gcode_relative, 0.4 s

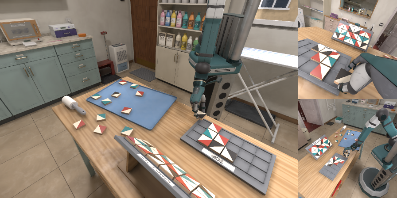R 276 470 64, -22 32 -92, 83 56 -1, 27, tips 15 17 124, 15 75 126, 6 44 64. Base. Camera 615 986 554, -12 -81 -58, -99 15 -1

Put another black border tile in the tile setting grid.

G91 G1 X-13.6 Y23.4 Z-9.8 A0.2 B-0.3 C2.3 S12.8
M100 (thumb) -0.9 -1.6 0.1
M100 (index) 0.0 2.1 0.6
